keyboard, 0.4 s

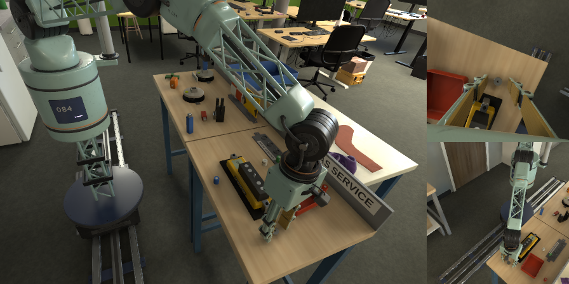R 215 616 385, 0 100 0, -83 0 -56, 62. Camera 646, 3 62 78, 100 -5 0

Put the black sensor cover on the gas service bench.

> a5 r50 w15 k2 e1 l1
